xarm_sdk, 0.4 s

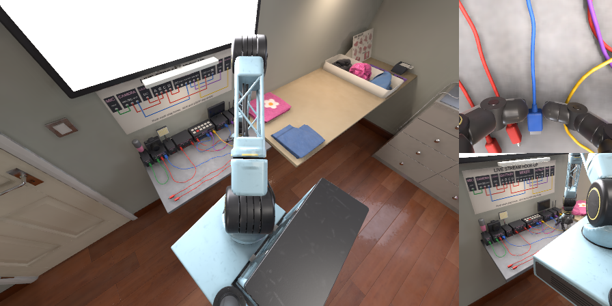R 456 -428 11, 1 0 -100, 87 -49 1, 15, tips 0 -20 158, 30 125 157, 0 18 160, -30 123 159. Base. Camera -9 150 995, 41 -42 -81, -72 -69 0
arm.set_servo_cartesian([456.3, -428.1, 10.8, 179.5, -0.2, 60.6])
arm.set_gripper_position(84)
arm.move_thumb(0.0, -20.3, 158.1)
arm.move_index(30.3, 124.8, 156.9)
arm.move_middle(0.0, 18.0, 160.0)
arm.move_ring(-30.3, 123.0, 158.6)
base.move(0.0, 0.0, 0.0)

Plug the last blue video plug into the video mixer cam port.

arm.set_servo_cartesian([456.4, -428.2, 1.7, 179.4, -0.2, 60.6])
arm.move_thumb(0.0, -20.4, 158.3)
arm.move_index(30.3, 124.7, 156.7)
arm.move_middle(0.0, 18.3, 160.2)
arm.move_ring(-30.3, 125.0, 156.7)
base.move(0.1, 0.0, 0.0)
